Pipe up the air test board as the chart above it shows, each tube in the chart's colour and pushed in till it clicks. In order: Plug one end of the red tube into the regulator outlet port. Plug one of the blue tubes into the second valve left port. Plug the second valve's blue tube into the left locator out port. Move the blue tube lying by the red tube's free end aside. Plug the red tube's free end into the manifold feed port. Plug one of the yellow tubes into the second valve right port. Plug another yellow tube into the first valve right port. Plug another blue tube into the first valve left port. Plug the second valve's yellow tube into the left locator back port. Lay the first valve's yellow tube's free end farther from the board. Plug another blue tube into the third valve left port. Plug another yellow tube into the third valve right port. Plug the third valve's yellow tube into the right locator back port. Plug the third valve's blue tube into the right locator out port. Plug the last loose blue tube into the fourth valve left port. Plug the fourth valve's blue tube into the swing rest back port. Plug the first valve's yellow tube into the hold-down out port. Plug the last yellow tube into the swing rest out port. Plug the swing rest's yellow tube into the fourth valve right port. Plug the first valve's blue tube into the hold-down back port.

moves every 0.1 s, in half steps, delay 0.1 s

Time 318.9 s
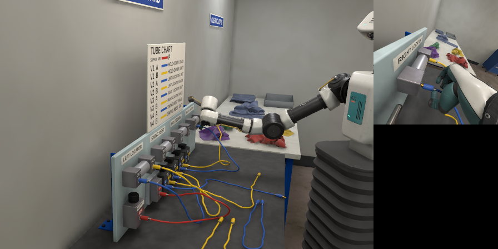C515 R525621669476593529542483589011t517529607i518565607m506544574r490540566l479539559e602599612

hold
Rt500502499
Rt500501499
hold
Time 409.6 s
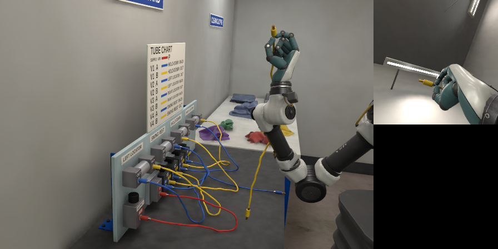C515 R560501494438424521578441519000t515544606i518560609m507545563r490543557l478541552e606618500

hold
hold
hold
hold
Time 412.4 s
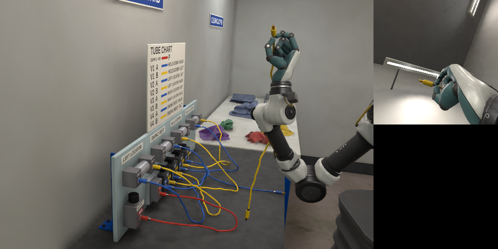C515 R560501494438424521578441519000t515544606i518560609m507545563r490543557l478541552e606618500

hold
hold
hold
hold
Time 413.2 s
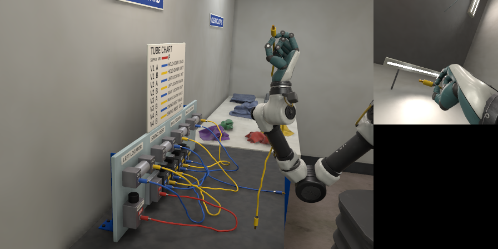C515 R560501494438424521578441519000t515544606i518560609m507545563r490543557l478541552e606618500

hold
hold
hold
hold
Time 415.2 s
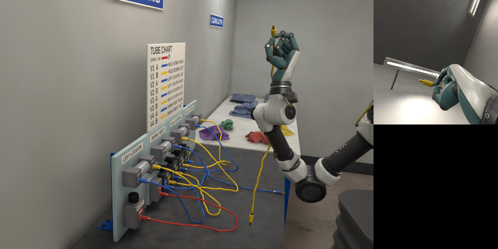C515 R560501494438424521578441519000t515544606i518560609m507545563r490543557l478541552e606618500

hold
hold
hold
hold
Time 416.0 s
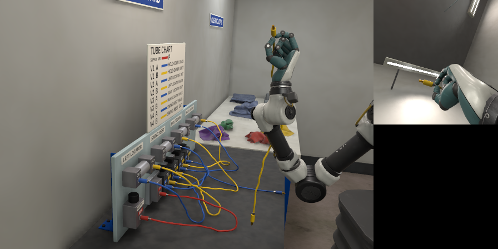C515 R560501494438424521578441519000t515544606i518560609m507545563r490543557l478541552e606618500

hold
hold
hold
hold
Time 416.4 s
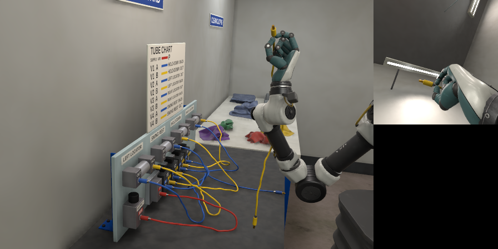C515 R560501494438424521578441519000t515544606i518560609m507545563r490543557l478541552e606618500

hold
hold
hold
hold
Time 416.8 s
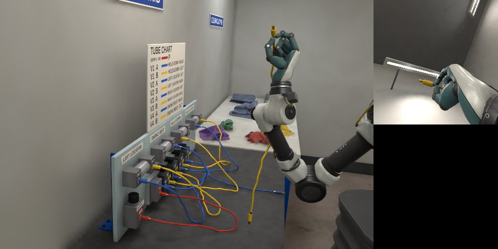C515 R560501494438424521578441519000t515544606i518560609m507545563r490543557l478541552e606618500

hold
hold
hold
hold
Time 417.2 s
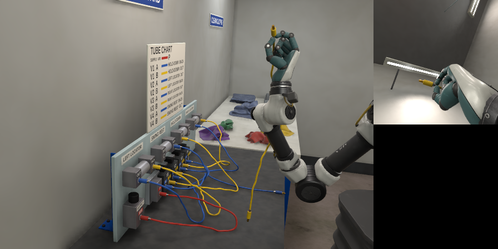C515 R560501494438424521578441519000t515544606i518560609m507545563r490543557l478541552e606618500

hold
hold
hold
hold
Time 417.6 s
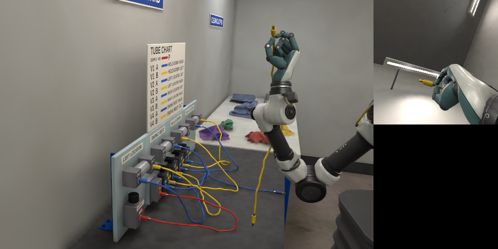C515 R560501494438424521578441519000t515544606i518560609m507545563r490543557l478541552e606618500

hold
hold
hold
hold
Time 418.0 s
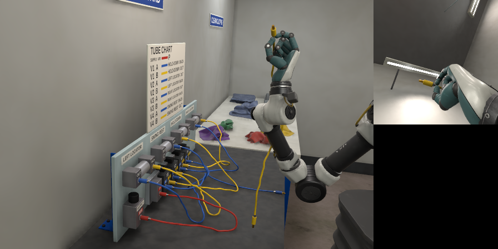C515 R560501494438424521578441519000t515544606i518560609m507545563r490543557l478541552e606618500

hold
hold
hold
hold
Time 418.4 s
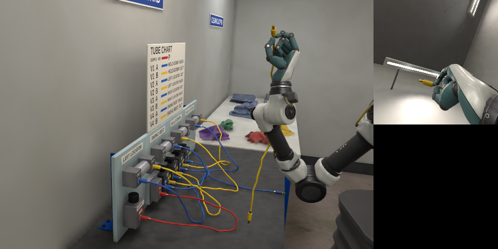C515 R560501494438424521578441519000t515544606i518560609m507545563r490543557l478541552e606618500

hold
hold
hold
hold
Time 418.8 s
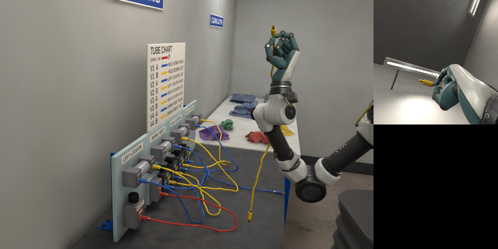C515 R560501494438424521578441519000t515544606i518560609m507545563r490543557l478541552e606618500

hold
hold
hold
hold
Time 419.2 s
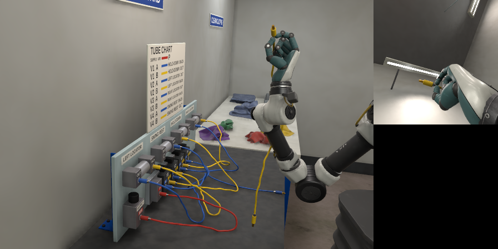C515 R560501494438424521578441519000t515544606i518560609m507545563r490543557l478541552e606618500

hold
hold
hold
hold
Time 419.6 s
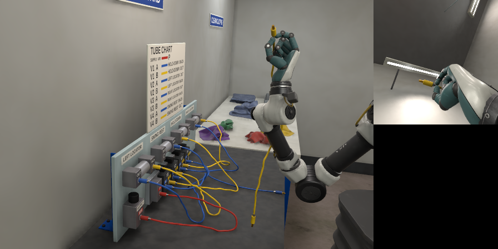C515 R560501494438424521578441519000t515544606i518560609m507545563r490543557l478541552e606618500

hold
hold
hold
hold
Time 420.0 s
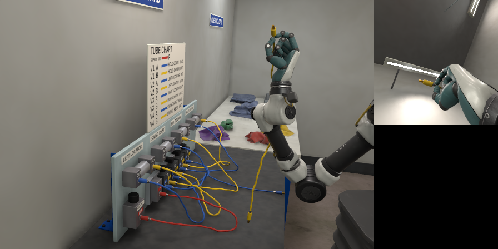C515 R560501494438424521578441519000t515544606i518560609m507545563r490543557l478541552e606618500

hold
hold
hold
hold
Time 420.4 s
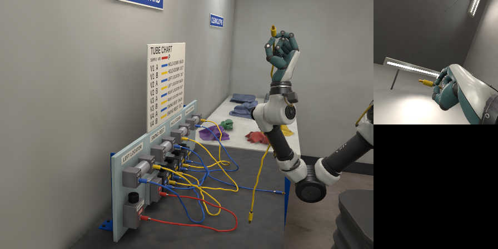C515 R560501494438424521578441519000t515544606i518560609m507545563r490543557l478541552e606618500

hold
hold
hold
hold
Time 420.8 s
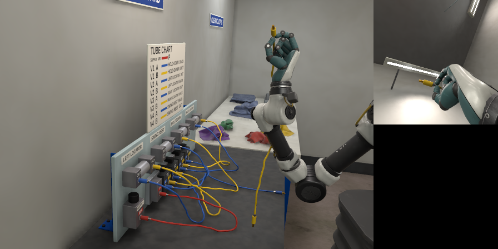C515 R560501494438424521578441519000t515544606i518560609m507545563r490543557l478541552e606618500

hold
hold
hold
hold
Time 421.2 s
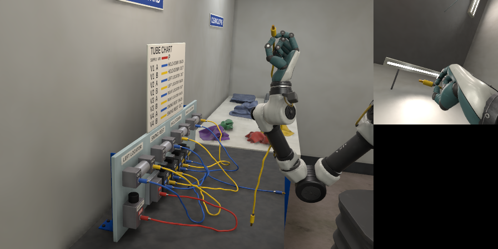C515 R560501494438424521578441519000t515544606i518560609m507545563r490543557l478541552e606618500

hold
hold
hold
hold
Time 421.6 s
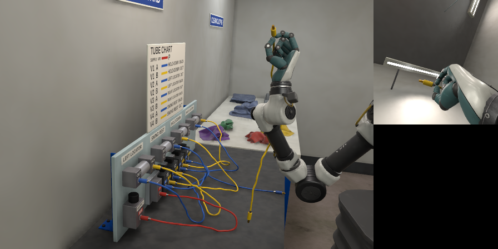C515 R560501494438424521578441519000t515544606i518560609m507545563r490543557l478541552e606618500

hold
hold
hold
hold
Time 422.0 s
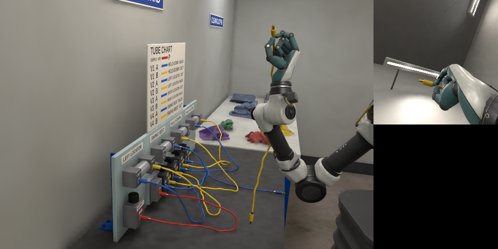C515 R560501494438424521578441519000t515544606i518560609m507545563r490543557l478541552e606618500

hold
hold
hold
hold
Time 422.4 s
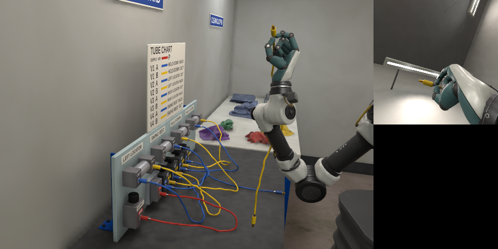C515 R560501494438424521578441519000t515544606i518560609m507545563r490543557l478541552e606618500

hold
hold
hold
hold
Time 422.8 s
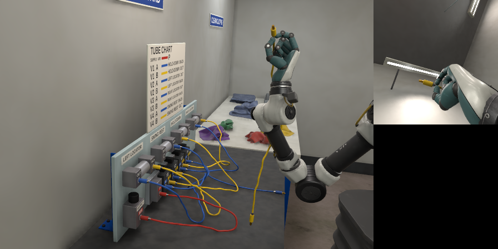C515 R560501494438424521578441519000t515544606i518560609m507545563r490543557l478541552e606618500

hold
hold
hold
hold
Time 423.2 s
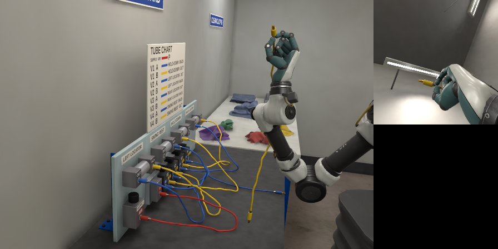C515 R560501494438424521578441519000t515544606i518560609m507545563r490543557l478541552e606618500

hold
R501522507492506499500
R503552517485512495500
R509580528476520494500
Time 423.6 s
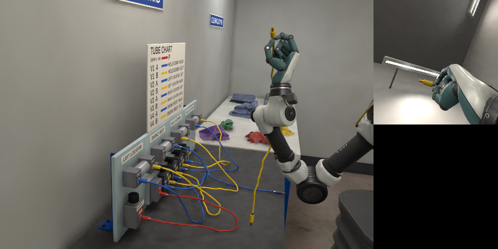C515 R560508497438427530578441519000t515544606i518560609m507545563r490543557l478541552e610621498

R515594535472526494500
R521600540468528492500
R526602540467528491500
R529600542465528491500
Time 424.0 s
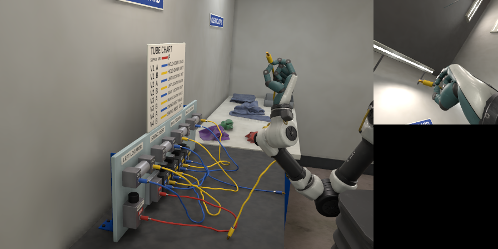C515 R564526505441438552578440518000t515544606i518559609m507545563r490543557l478541552e625628492

R531598543465528491500
R534596546463528490500
R533594548461528489500
R531594552457526489500
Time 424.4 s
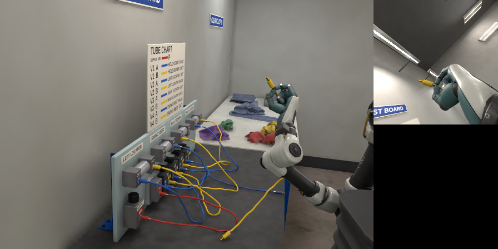C515 R572550517451461578577439518000t515544606i518559609m507545563r490543557l478541552e637632485

R527594552455524488500
R519594555452522489500
R510592555450518488500
R497590556447514487500
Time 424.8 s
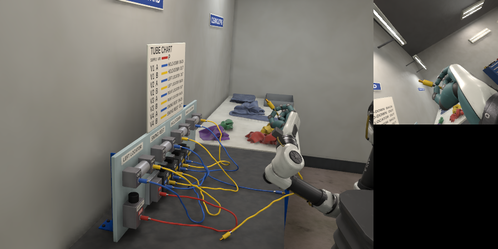C515 R576570529461493592576441528000t515544606i518559609m507545563r490543557l478541552e641632481

R484590554447510487500
R471586550446506489500
R457582546446502489500
R443576542444496488500
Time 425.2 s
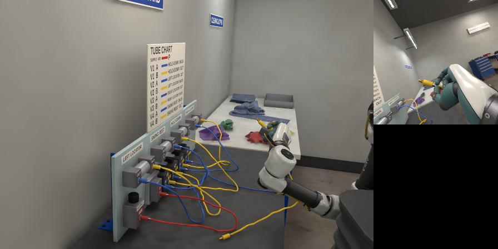C515 R571587538465525590573447544000t515544606i518559609m507545563r490543557l478541552e636632481

R432572539446492489500
R419568534446486489500
R411562528448484489500
R404556522449480492500
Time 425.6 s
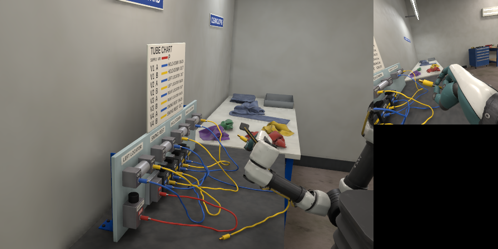C515 R553605546461562568563464569000t515544606i518559609m507545563r490543557l478541552e623629484

R398550517449478492500
R392542510451476491500
R388534504452474494500
R385526501455472497500
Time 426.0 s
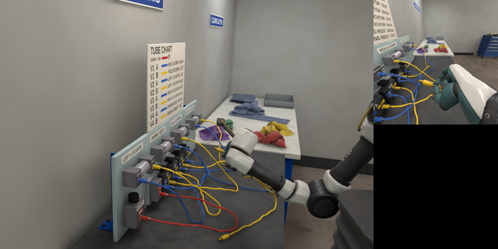C515 R531615547456582537549488586000t515543606i518559608m507545563r490543557l478541552e608623489

R384518500457472498500
R382510499460474502500t507524480r500501499l500501499
R384504500463478503500
R403502500474484504500
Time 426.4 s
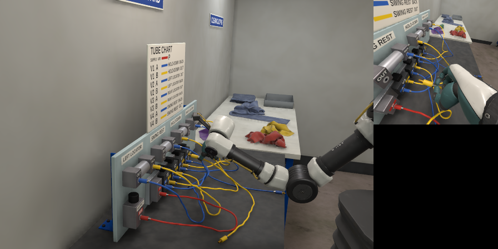C515 R510619546453588509536509593000t515544606i518559609m507545563r490543556l478542551e592611493

R428500503485490504500
R459500503494494504500
R479496502
R493494501
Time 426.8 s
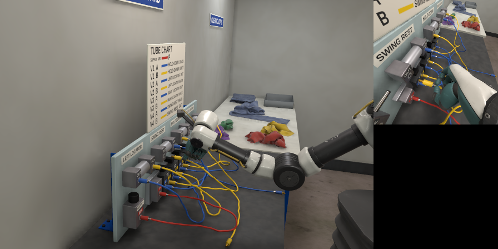C515 R500620546452587500530517594000t515544606i518559609m507545563r490543556l478542551e585604494

R498496499499500502500
hold
R501496498
hold
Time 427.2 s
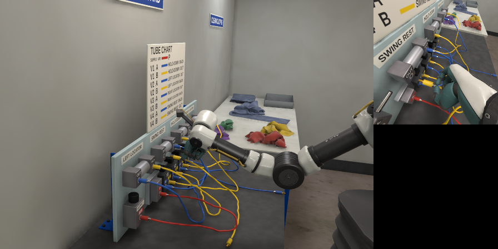C515 R499620546451587500530517594000t515544606i518559609m507545563r490543556l478542551e585604494

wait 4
R503494499
R504494500
hold
R503496497
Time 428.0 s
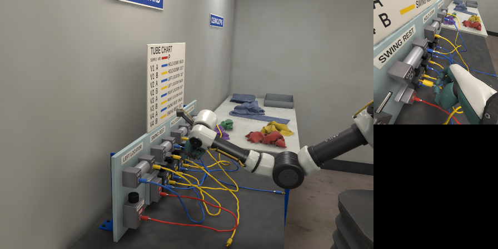C515 R499619547451587500530517594000t515544606i518559609m507545563r490543556l478542551e585604494

hold
hold
R492496503500500496500
R485498509498500490500
R480496511496502489500
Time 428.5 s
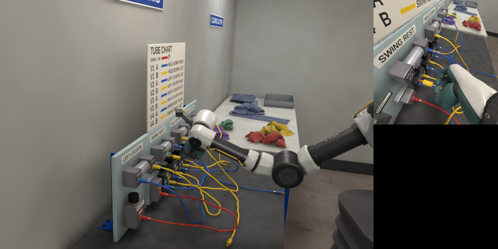C515 R497620548455589499531517594000t515544606i518559609m507545563r490543556l478542551e582601494

R483498508498502490500
R486496507
R489496504499500497500
R490494502
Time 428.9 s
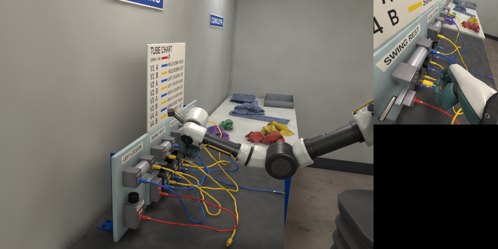C515 R494620549458591498532517593000t515544606i518559609m507545563r490543556l478542551e578595494

R491494500
R491496500
R494496499
R496494500
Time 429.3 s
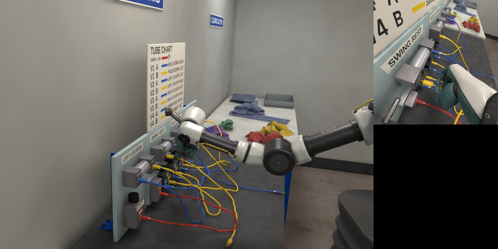C515 R492620550458591498532517593000t515544606i518559608m507545563r490543556l478542551e576592494

R496494498
R496494498
hold
hold
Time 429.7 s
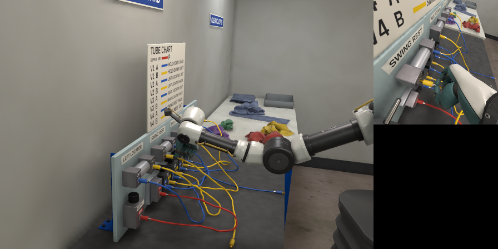C515 R492620550458591498533517593000t515544606i518559608m507545563r490543556l478542551e576591494

R492492499
R485490500
R476488500
R473490501
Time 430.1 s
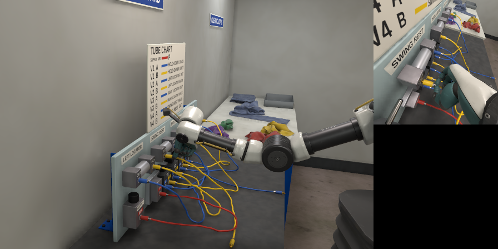C515 R491620550459591498533517593000t515544606i518559608m507545563r490543556l478542551e574588494

R471490500
R471494500
R478496501
R477498503
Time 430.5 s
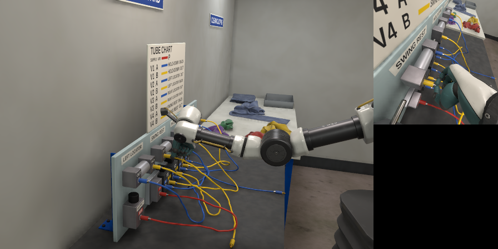C515 R489620550459591498533517593000t515544606i518559608m507545563r490543556l478542551e572585494

R476498504
R478498505
R488496503
R498492499
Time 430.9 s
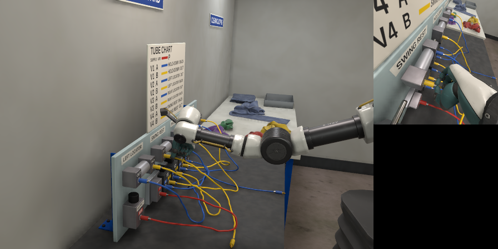C515 R489620551458591498533517593000t514544606i518559608m507545563r490543556l478542551e572584494

R506492496
R511492494
R512492492
hold
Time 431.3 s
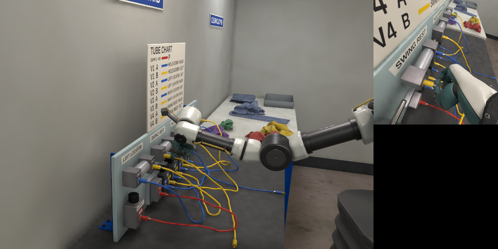C515 R490620550458591498532517593000t514544606i518558608m507545563r490543556l478542551e574589494

R509492495t508521484i505480486m500501499
Rt507520485i504480487
Rt508522483i505478485
Rt508524480i505476482
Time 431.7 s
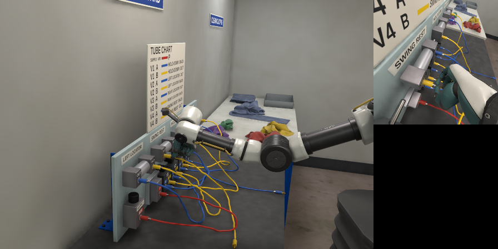C515 R490620550458591498532517593000t514544607i519558609m507546562r490543556l478542551e575589494

Rt507521483i504479484m500499501r500500501l500499501
Rt505509492i502489492m500499505r500499502l501498502
R503494497t504493499i500501497m499499507r500499505l501499505
Rt503486500i499506499m500498509r500498505l501498505
R502494496t503485501i499508500m500498505
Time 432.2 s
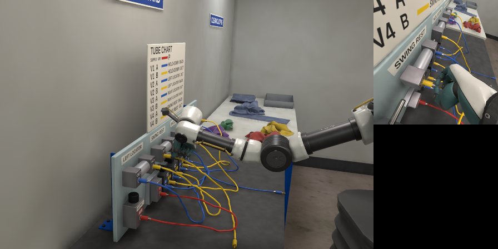C515 R490620551458591498532517593000t517538606i519559607m506544569r490542560l479540555e574589494

R502496496t501490501i499506501m500499504r500500502l500500502
R501496498t500497500m500501503r500500502l500500502
R501494498i500499500r500500502
R505488498i500499500r500500502l500499502
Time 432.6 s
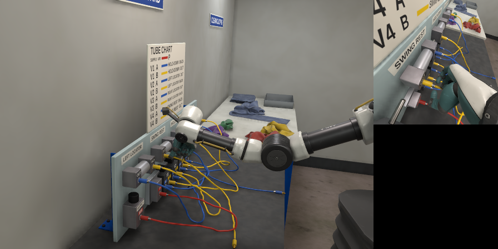C515 R490619550458591498532517593010t518529607i518565608m507543574r490541563l478539558e574589494

R513478495500498500500r500500502l500500502
R522466490500490500500
R531454481498476499500r500499501
R536458474498460499500r500499501l501500500
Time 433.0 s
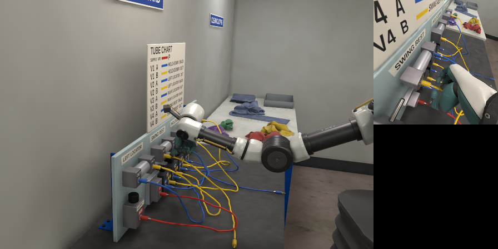C515 R493614549458591494526518595010t518529606i518565608m507544574r490541565l478539560e577593495

R535476467498446499500
R533496460498438499500
R532504458500434500500
R536506455503434499500
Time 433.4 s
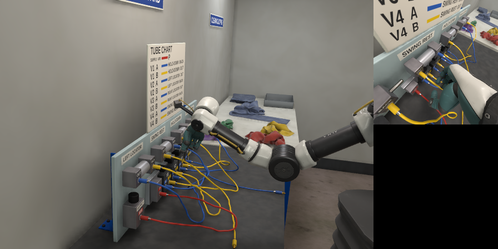C515 R499612542463591480492518598010t518529606i518565608m507544574r490540566l479539560e586603500

R540506455504434500500
R545506450504434500500
R545506448505434502500
R546506446505434502500
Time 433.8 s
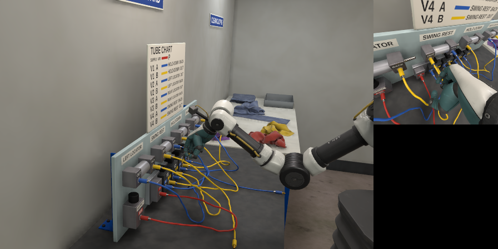C515 R509614531477592468445514582010t518529606i518565608m507544574r490540566l479539560e598611505

R546510446506436501500
R546514446506436501500
R547518445507434503500
R548524443505434502500
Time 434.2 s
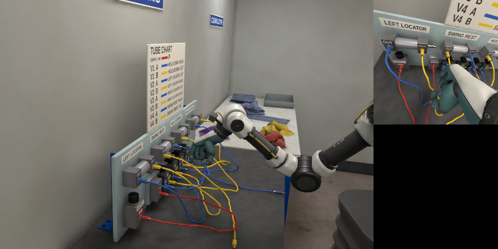C515 R518617521491594466414510551010t518529606i518565608m507544574r490540566l479539560e610614512

R551530442505434502500
R552540443504434502500
R554550443501434503500
R553564445499436502500
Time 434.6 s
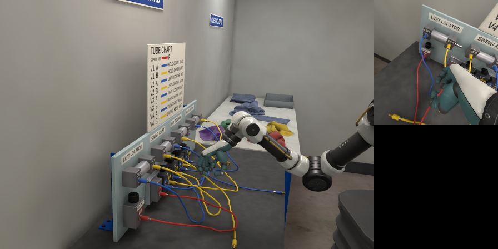C515 R528624511503595468401508513010t518529606i518565608m507544574r490540566l479539560e622616517

R556578449497436503500
R557594451492438503500
R557606458489442504500
R548602467489456506500
